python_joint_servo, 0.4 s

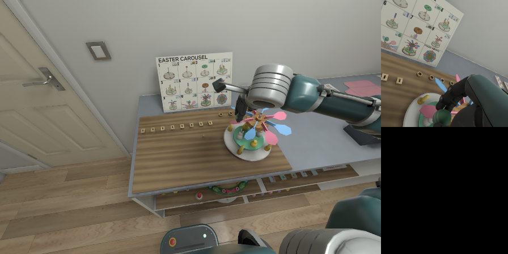R joints 93 72 -84 136 60 -93 85, 442 -240 246, -1 0 -100, 91 -41 -1, 18, tips 15 30 124, 24 62 126, 6 66 125, -10 42 56, -22 42 51. Torso joints 753. Base. Camera 127 -16 618, 61 -9 -78, -15 -99 0
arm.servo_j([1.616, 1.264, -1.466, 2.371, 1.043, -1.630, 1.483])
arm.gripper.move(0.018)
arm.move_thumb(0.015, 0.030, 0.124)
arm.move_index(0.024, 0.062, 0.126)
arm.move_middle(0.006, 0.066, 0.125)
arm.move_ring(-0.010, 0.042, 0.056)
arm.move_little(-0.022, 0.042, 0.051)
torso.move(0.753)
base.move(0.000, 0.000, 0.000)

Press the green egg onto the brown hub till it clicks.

arm.servo_j([1.566, 1.507, -1.432, 2.191, 1.096, -1.336, 1.040])
arm.gripper.move(0.004)
arm.move_thumb(0.016, 0.043, 0.121)
arm.move_index(0.023, 0.056, 0.124)
arm.move_middle(0.006, 0.061, 0.123)
arm.move_little(-0.021, 0.042, 0.051)
